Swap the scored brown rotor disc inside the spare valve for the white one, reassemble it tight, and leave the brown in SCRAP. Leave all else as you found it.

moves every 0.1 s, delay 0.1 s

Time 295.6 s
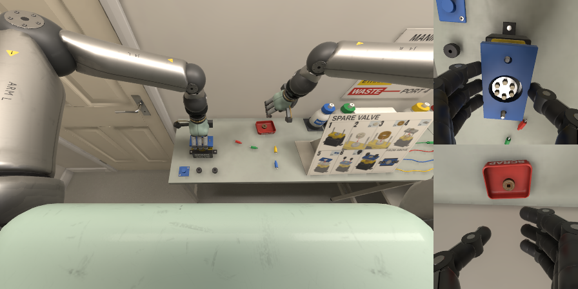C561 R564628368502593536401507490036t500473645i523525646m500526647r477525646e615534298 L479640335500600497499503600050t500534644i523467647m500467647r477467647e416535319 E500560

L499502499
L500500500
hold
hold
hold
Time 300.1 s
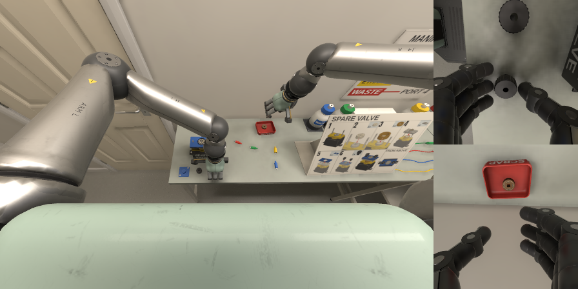C561 R564629368502593536401507490036t500473645i523525646m500526647r477525646e615534298 L494664308500600500498500600028t500524645i523477646m500478646r477479646e434553323 E500560

Lt500487496i500506498m500506498r500506498
Lt500500501i500501500m500499500r500501500
Lt500496499i500503499m500504499r500503499
Lt500492497i500504499m500509498r500504499
Lt500492497i500504499m500508498r500503499
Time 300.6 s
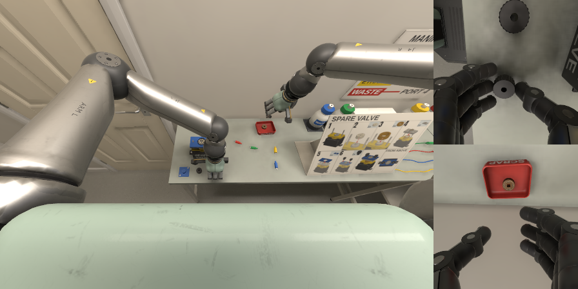C561 R564629368502593536401507490036t500473645i523525646m500526647r477525646e615534298 L494664308500600500498500600023t500519644i523482646m500479646r477482646e434553323 E500560

L499496499t500494498m500506499r500502500
L499491499t500498500i500500501m500505499r500500501
L499484499t500499500i500498501r500499501
L499478499t500500501m500505499r500498501
L499468499t500501500i500498500m500504499
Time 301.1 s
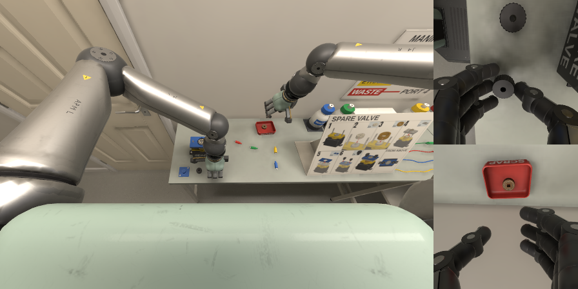C561 R564629368502593536401507490036t500473645i523525646m500526647r477525646e615534298 L494659308500600500498500600023t500519644i523484646m500478647r477484646e433551323 E500560

L499460499r500498500e493470499
L499454499i500498501m500503499e493466497
L498452502e491467495
L496456512e487470494
L494465523t500499500e488468492
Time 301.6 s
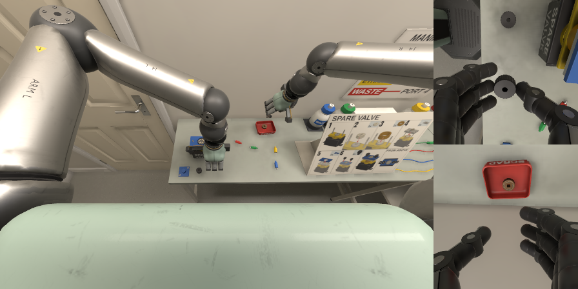C561 R564628368502593536401507490036t500473645i523525646m500526647r477525646e615534298 L494635309500600500498500600024t500521645i523481647m500479647r477482646e429535321 E500560

L492479536t500500501m500502500e491473492
L490492544e492486495
L490498542t500499500r500499501
L491501536
L494507523
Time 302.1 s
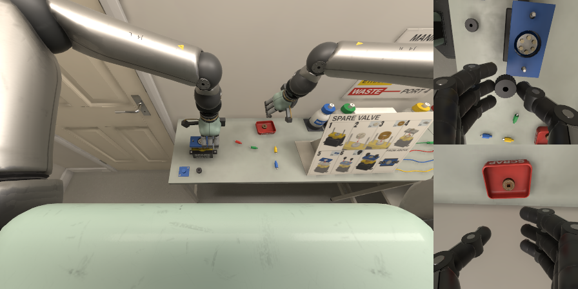C561 R564628368502593536401507490036t500473645i523525646m500526647r477525646e615534298 L490627330500600500498500600024t500521645i523481647m500480647r477482646e424524318 E500560

L496512511
L498509503
L499502500
hold
hold
L499501498
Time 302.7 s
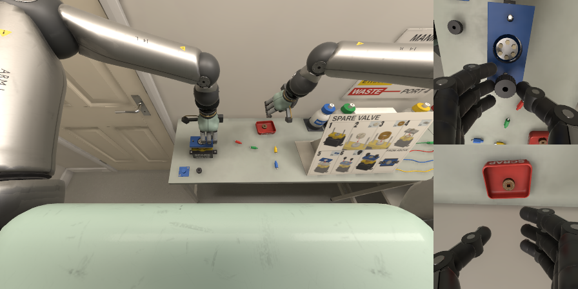C561 R564628368502593536401507490036t500473645i523525646m500526647r477525646e615534298 L488631335500600500498500600024t500521645i523481647m500480647r477481647e424527319 E500560

L500503498
L500504498
L499504499
L499504499
L499504499
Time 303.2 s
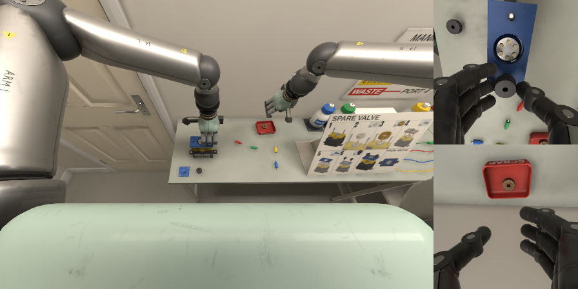C561 R564628368502593536401507490036t500473645i523525646m500526647r477525646e615534298 L489633335500600500498500600024t500521645i523481647m500480647r477481647e425528319 E500560

hold
hold
hold
L499500498500520500500t500494498i500502499m500504499r500503499
L499500498500540500500t500487495i500506498m500508498r500507498e506489498
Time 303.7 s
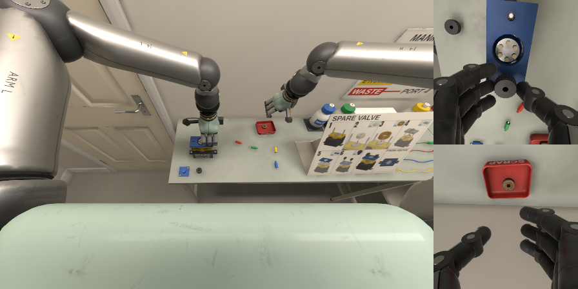C561 R564628368502593536401507490036t500473645i523525646m500526647r477525646e615534298 L489634335500600500502500600024t500521645i523481647m500480647r477481647e425529319 E500560

L499500499500547500500t500479491i500510496m500512496r500511496
L498499499500548500500t500479490i500510496m500513495
L498499498500548499500t500481492i500507498m500516495r500507498
L497499498500549499500t500485494i500502500m500516495r500502500
L497499498500549500500t500487495m500515495e509487497
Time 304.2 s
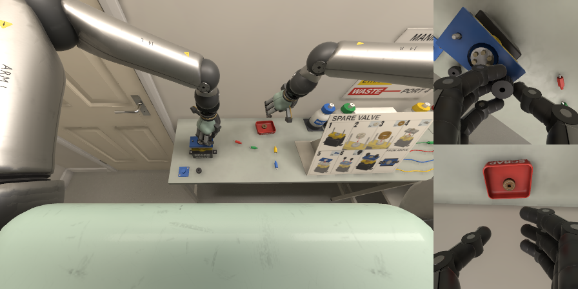C561 R564628368502593536401506490036t500473645i523525646m500526647r477525646e615534297 L489634335500600500579500561021t500516643i523492643m500478647r477493643e427523318 E500560

L497499499500548500500t500490497i500498502m500512497r500497501
L497499499500547500500t500492497i500496501m500511497r500496501
L497499500500547500500t500494498i500496502m500510498r500495502
L497500501500548499500t500496499i500496502m500508498r500496502
L498499501500548499500t500497499i500497501r500497501e502497499
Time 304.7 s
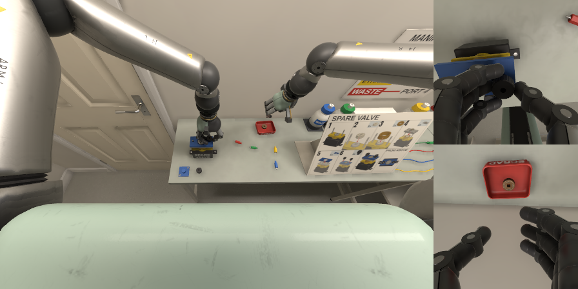C561 R564628368502593536401507490036t500473645i523525646m500526647r477525646e615534298 L489635334500600500597500474022t500518644i523488645m500478647r477489645e432517317 E500560

L499499501500548499500
L499500501500548499500t500497499m500505499
L500500501500548500500t500499500i500501500m500502500
L500499501501540500500t500499500i500501500m500499500r500501500
L500499500501504499500t500500499i500500501m500499500r500501500
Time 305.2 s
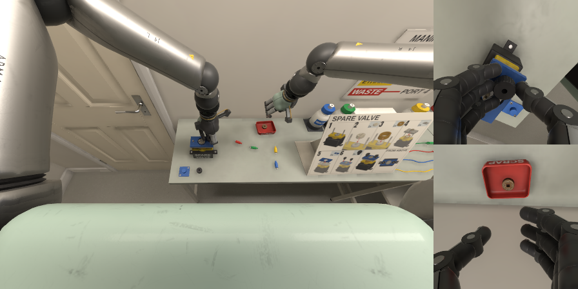C561 R564628368502593536401507490036t500473645i523525646m500526647r477525646e615534298 L489635335499600500540500408024t500520645i523486645m500478647r477486646e436512315 E500560

L499499500500467500500i500499500m500499500r500499500
L498500500500449500500t500501500i500498500m500498500r500498500
L498500499501446500500t500503500i500496500m500497500r500496500
L499499499501446500500t500507500i500491500m500494499r500491500e492512504
L499499498500446500500t500507500i500491501m500496500r500491501
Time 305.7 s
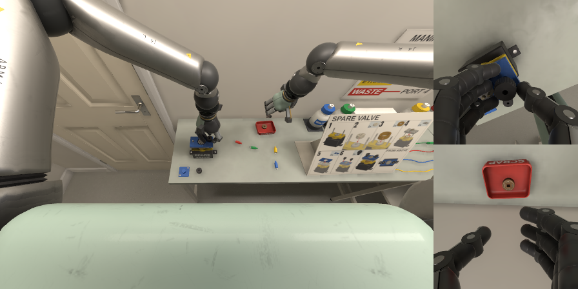C561 R564628368502593536401507489036t500473645i523525646m500526647r477525646e615534298 L488635335500600500589500454029t500522645i523484646m500476647r477484646e432517316 E500560

L500499498500446500500t500504500m500499500r500493501
L499499499500446500500t500501500m500501500r500496501
L499499499501446500500i500498500m500502499
L499499499501446500500e496512503
L499500498500445500500m500501500r500499500
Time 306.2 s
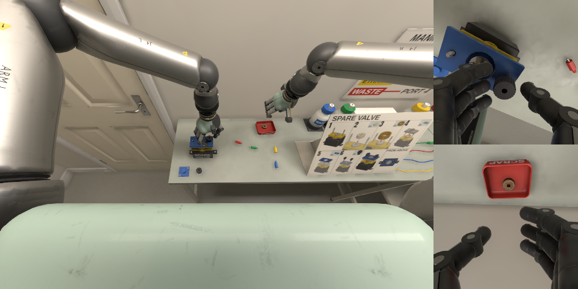C561 R564628368502593536401507490036t500473645i523525646m500526647r477525646e615534298 L488634335500600500585500552035t500527645i523476647m500474647r477476647e427524318 E500560

L499499499500445500500
L499499499500446501500
L499499499500446501500
L499500499500446500500e497511502
L499500499501446500500
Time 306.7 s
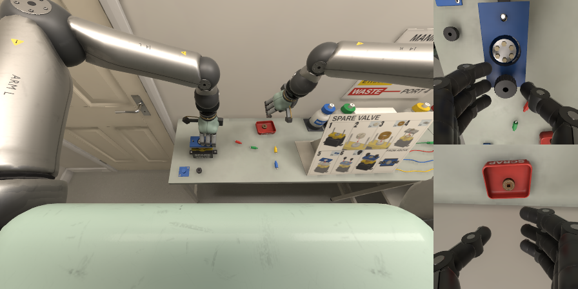C561 R564628368502593536401507490036t500473645i523525646m500526647r477525646e615534298 L488634335500600500498500600035t500527645i523475646m500475647r477475647e424531320 E500560

L499499499501446500500e500505501
L499500498500446500500e501500500
L500499498500446500500e501500500
L499499498500446500500e502499500
L498499499500446500500
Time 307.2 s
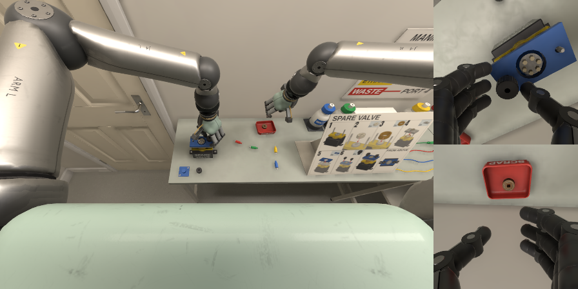C561 R564628368502593536401507490036t500473645i523525646m500526647r477525646e615534298 L489634335500600500414500551035t500527645i523475646m500475647r477475647e423533320 E500560

L498499499500446500500e501501500
L499500499500446500500e502499500
L500499499501445500500
L499499498500446500500e501500500
L499499499500446500500t500498500i500501500m500502500r500502500
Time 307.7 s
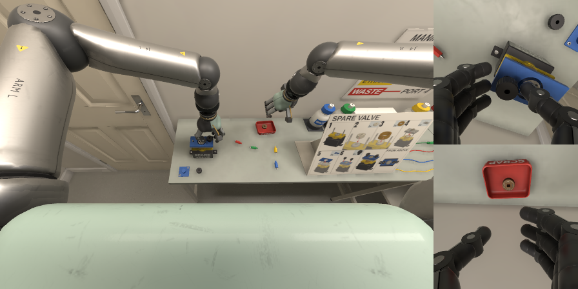C561 R564628368502593536401507490036t500473645i523525646m500526647r477525646e615534298 L489634335500600500412500452035t500527645i523475646m500475647r477475647e423534320 E500560

L499499499501446500500t500495500i500505500m500505500r500505500e499506501
L499500498500450500500t500495500m500505500r500505500
L499499499500469500500t500495500i500505500m500505500r500505500
Lt500495500i500505500m500505500r500504500
Lt500493498i500503499m500504499r500503499
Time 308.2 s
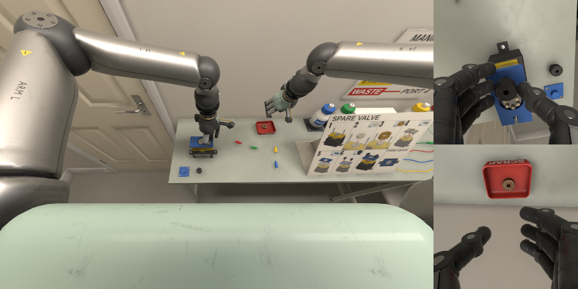C561 R564628368502593536401507490036t500473645i523525646m500526647r477525646e615534298 L489634335500600500473500404025t500522645i523480646m500480647r477481647e422536320 E500560

Lt500482493i500508497m500509497r500508497
L499499499500504500500t500473486i500512495m500514494r500513495
L499499499500523500500t500476488i500510496r500510496
L499499501500543499500t500478490i500507498m500517494r500507498e504490499
L500499502500552499500t500481492i500502500r500502500
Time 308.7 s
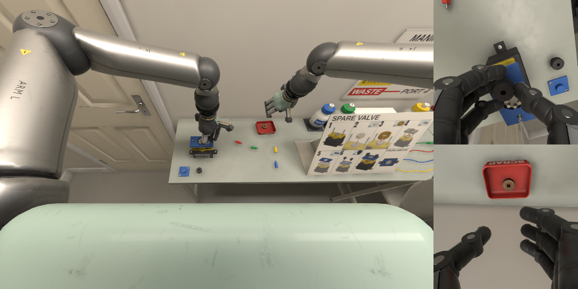C561 R564628368502593536401507490036t500473645i523525646m500526647r477525646e616534298 L488635334500600499451499413020t500517643i523492642m500479647r477493642e422536321 E500560

L501498502500554500500t500483493i500500501m500517495r500500501
L501498502500555500500t500485494i500498501r500498501e508485498
L501499501500555499500t500486495i500497501m500513496r500497501
L502499501500555499500t500489496i500496502m500511497r500497501
L502499500500554500500t500490496r500496501e509487498
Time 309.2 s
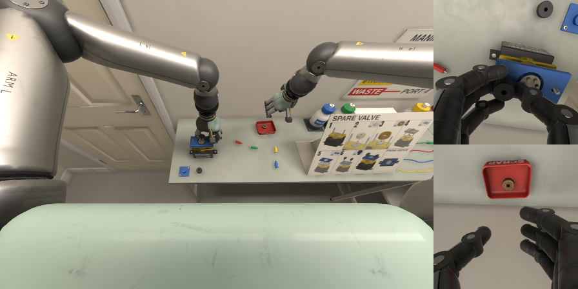C561 R564628368502593536401507490036t500473645i523525646m500526647r477525646e616534298 L488635335500600500400500495021t500518644i523492643m500479647r477492643e425529319 E500560

L502499500500555500500t500491497i500497501r500497501
L502499500500555499500e509486497
L502499499500554499500t500491497i500498500r500498501
L502499499500555500500
L502499499500555500500e511486496
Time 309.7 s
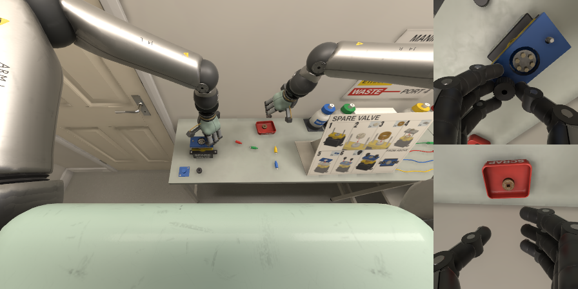C561 R564628368502593536401507490036t500473645i523525646m500526647r477525646e616534298 L488635335500600500444500583021t500519645i523488644m500480647r477489644e428521318 E500560

L502499498499555499500
L502499498499555499500t500489496i500501500m500511497r500501500
L501499498500555499500e505496499
L501499497500555500500
L501500497500555500500e502502501
